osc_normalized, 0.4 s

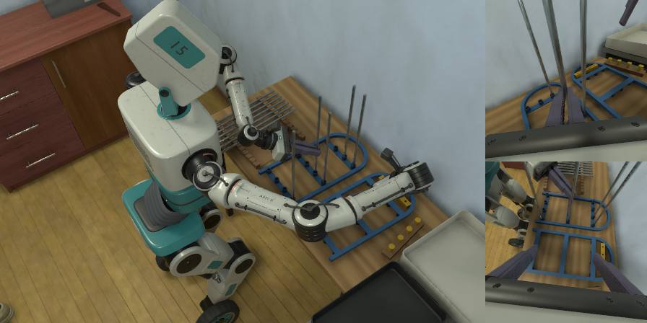R 476 -444 958, 2 54 -84, 100 -4 -1, 128. L 483 -172 868, 78 -46 -42, -50 -86 0, 8. Base. Camera -246 -1008 2189, 29 56 -78, 84 -54 -8

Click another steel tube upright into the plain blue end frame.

[0.000, 0.000, 0.000, 0.000, 0.000, 0.000, -1.00, 0.006, 0.007, -0.033, -0.002, -0.004, 0.001, 1.00, 0.000, 0.000, 0.000]
